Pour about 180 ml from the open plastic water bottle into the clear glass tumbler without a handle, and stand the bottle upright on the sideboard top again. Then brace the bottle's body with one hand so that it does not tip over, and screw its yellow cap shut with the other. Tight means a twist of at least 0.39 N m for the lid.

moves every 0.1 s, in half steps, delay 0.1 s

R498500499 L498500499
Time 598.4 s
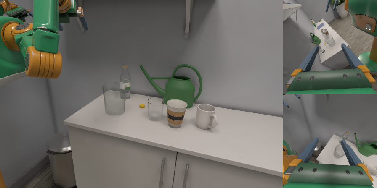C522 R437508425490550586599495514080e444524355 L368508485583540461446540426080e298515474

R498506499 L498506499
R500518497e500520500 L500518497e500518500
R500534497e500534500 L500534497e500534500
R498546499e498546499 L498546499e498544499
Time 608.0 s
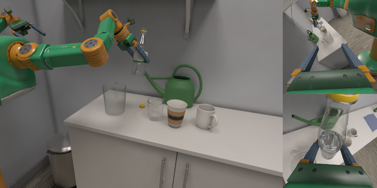C522 R506543449558575531564483425060e465525387 L368523485583540461446540426080e298531473

R525560422488482506500
R523566421488482506500
R523566421487480505500e480546459
R525564422487480505500
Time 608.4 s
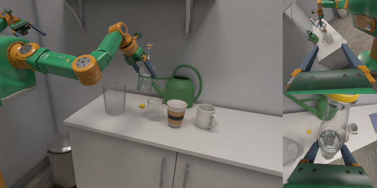C522 R513558432549580533575480437060e461537375 L368523485583540461446540426080e298531473

R525566422487482508500
R522564423485484507500
R518562429482486505500
R512556440477488506500
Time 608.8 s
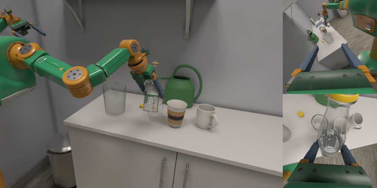C522 R518573417541586531584478450060e457541369 L368523485583540461446540426080e298531473

R507550451474492506500e504498505
R504546463471496504500
R499540473466498503500
R495532479465498505500
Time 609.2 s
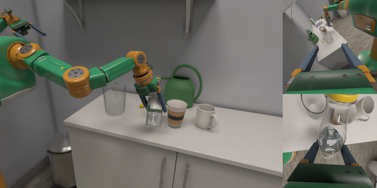C522 R520584409536592512587471460060e458540371 L368523485583540461446540426080e298531473

R495526482466500503500
R496520485466500503500
R496514488466500503500
R497504491467500502500
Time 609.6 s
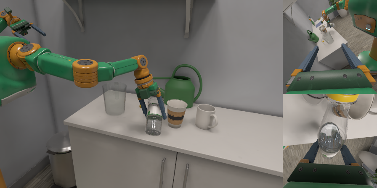C522 R520590405533593487588464468060e463534378 L368523485583540461446540426080e298531473

R496498492469500503500
R496492492472500502500
R496488495474498502500
R496488495479498502500
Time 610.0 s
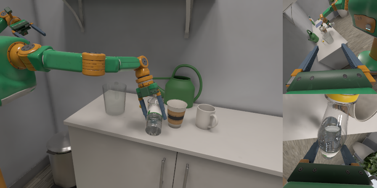C522 R520590404532589466589460477060e465530388 L368523485583540461446540426080e298531473

R496490495484500501500
R495490497489500502500
R496492495492500501500
R497496498496500499500
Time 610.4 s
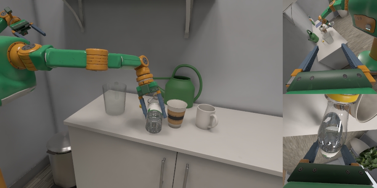C522 R520589403530585457589459481060e466529393 L368523485583540461446540426080e298531473

hold
R497496498
hold
hold
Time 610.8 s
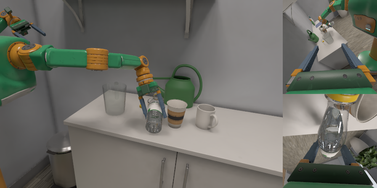C522 R520589403530585457589459482060e466529393 L368523485583540461446540426080e298531473

hold
hold
R494496501
R493496503
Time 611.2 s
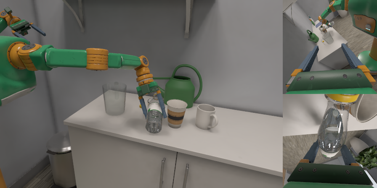C522 R519589403530585457589459482060e466529393 L368523485583540461446540426080e298531473

hold
hold
hold
hold
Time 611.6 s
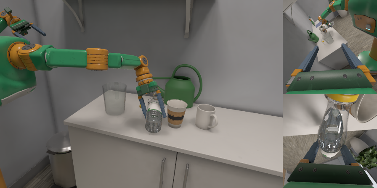C522 R519589404530585457589459482060e466529393 L368523485583540461446540426080e298531473

hold
hold
hold
hold
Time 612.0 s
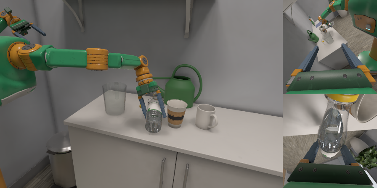C522 R519589404530585457589459482060e466529393 L368523485583540461446540426080e298531473

R496494502496500499500
R497494505493500500500
R497494500492500501500
R497490498489500502500
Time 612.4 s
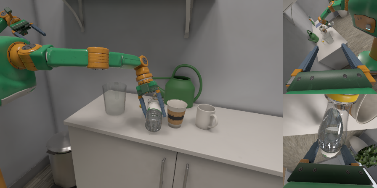C522 R519588404530583453589459484060e466528396 L368523485583540461446540426080e298531473

R495486497487500501500
R495486497488500499500
R496486495488500499500
R498484496489500502500
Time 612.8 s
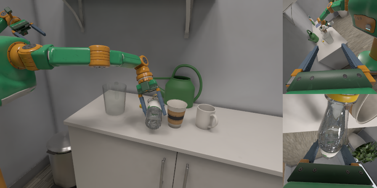C522 R519586403529578445590458488060e466528400 L368523485583540461446540426080e298531473

R497486498492500501500
R496490499493500500500
hold
R497494498
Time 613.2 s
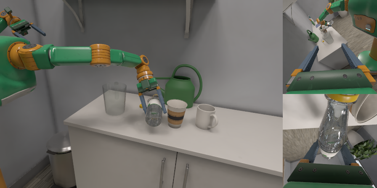C522 R519584403529575441590458490060e466528404 L368523485583540461446540426080e298531473

R497494498498500499500
R497494498497500500500
hold
R496494499498500499500
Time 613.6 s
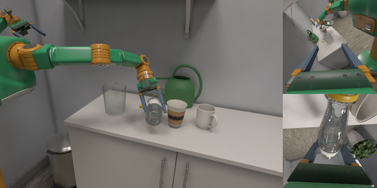C522 R519584403528575440590458490060e466528404 L368523485583540461446540426080e298531473

R496492499
R496494499497500500500
R497494498
R498494499
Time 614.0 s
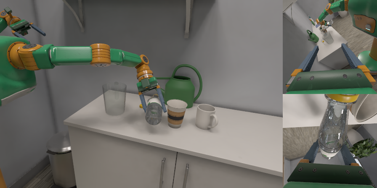C522 R519583403528574438590458491060e466527405 L368523485583540461446540426080e298531473

R497494498498500499500
hold
R496494499497500500500
hold
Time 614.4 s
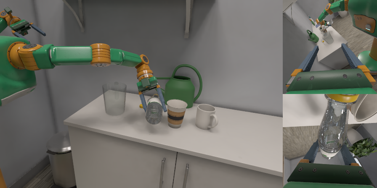C522 R519582403528573437590458492060e466527406 L368523485583540461446540426080e298531473

R497494500497500500500
R497494498
hold
hold
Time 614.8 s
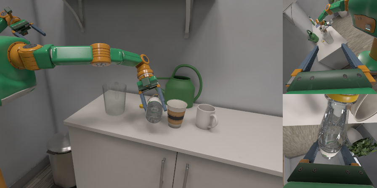C522 R519582403528572436590458492060e466528407 L368523485583540461446540426080e298531473

hold
hold
hold
hold
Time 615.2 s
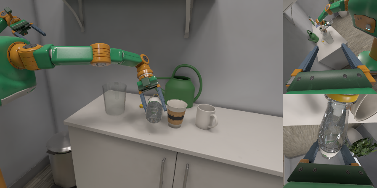C522 R519582403528572436590458492060e466528407 L368523485583540461446540426080e298531473

hold
hold
hold
hold
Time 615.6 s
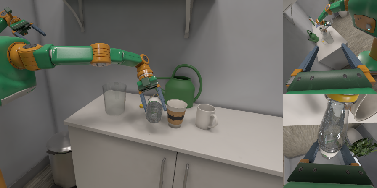C522 R519582403528572436590458492060e466528407 L368523485583540461446540426080e298531473

hold
hold
hold
hold
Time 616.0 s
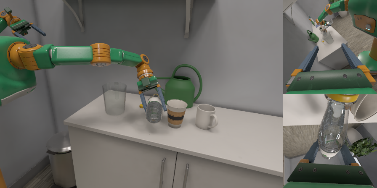C522 R519582403528572436590458492060e466528407 L368523485583540461446540426080e298531473

hold
hold
hold
hold
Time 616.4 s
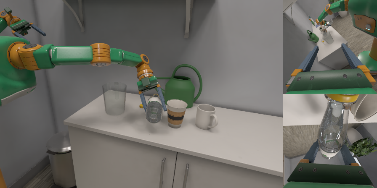C522 R519582403528572436590458492060e466528407 L368523485583540461446540426080e298531473

hold
hold
hold
hold
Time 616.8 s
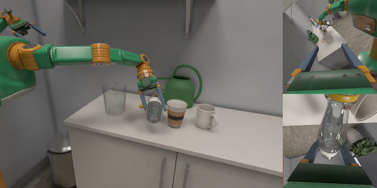C522 R519582403528572436590458492060e466528407 L368523485583540461446540426080e298531473

hold
hold
hold
hold
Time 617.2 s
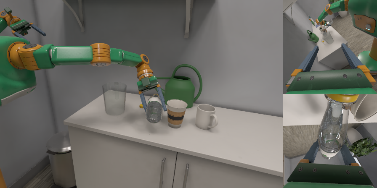C522 R519582403528572436590458492060e466528407 L368523485583540461446540426080e298531473

R497502500504500498500
R497508500508500499500
R497514500516500499500
R496518502521500498500
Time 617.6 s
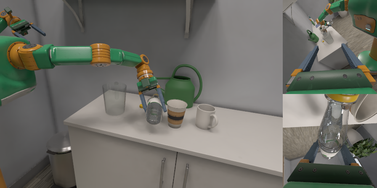C522 R519584403529576441590458489060e466527404 L368523485583540461446540426080e298531473

R496522502527500497500
R498522503531500497500
R498518506534500497500
R497516508534500497500
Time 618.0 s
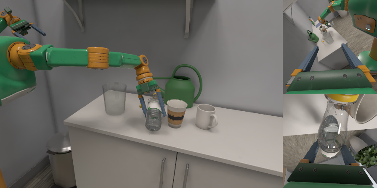C522 R519589405531587460589459480060e466529392 L368523485583540461446540426080e298531473

R498510506534500497500
R498504506534500497500
R497496508534500497500
R497490508534500497500
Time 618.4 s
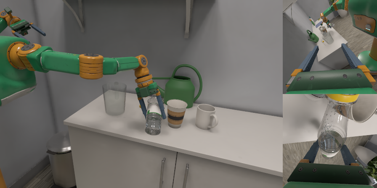C522 R519590407533593485588464469060e463533380 L368523485583540461446540426080e298531473

R499482509534500497500
R499474512534500497500
R498468513534500497500
R497464518532502496500
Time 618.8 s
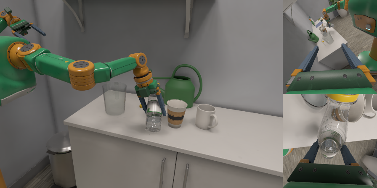C522 R520584410535593511587471461060e459537371 L368523485583540461446540426080e298531474

R493458524531502495500
R484452530528504495500
R474450538525506496500
R462448547522508496500
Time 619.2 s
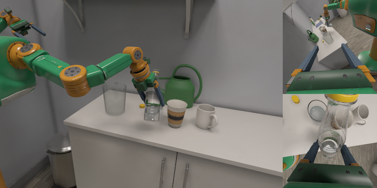C522 R517574416540587529585477452060e456540367 L368523485583540461446540426080e298531474

R451446556518510495500e499508502
R443444560515510496500
R439444563515512496500
R437446566514512498500
